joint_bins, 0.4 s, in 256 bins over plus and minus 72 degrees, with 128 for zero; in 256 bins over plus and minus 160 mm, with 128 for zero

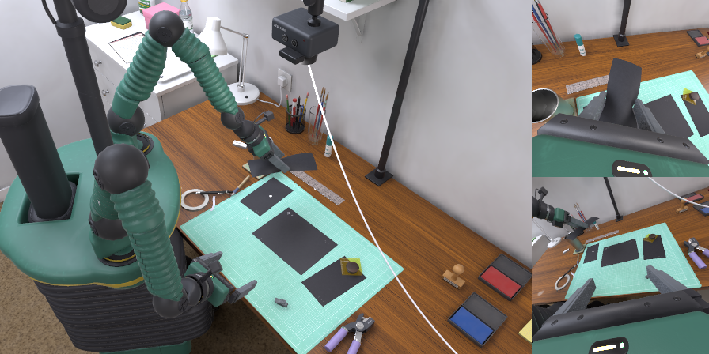R joints 59 23 -1 143 64 62 25, 339 -269 209, 56 61 -56, 67 -73 -14, 110. L joints 9 23 18 132 47 -18 140, 539 165 184, 62 5 -78, 8 -100 0, 60. Torso joints 627. Base. Camera 301 -983 1223, 11 72 -69, 99 -14 2

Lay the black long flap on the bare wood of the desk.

128 128 128 128 128 128 128 255 173 120 146 139 87 134 147 139 128 128 128 128
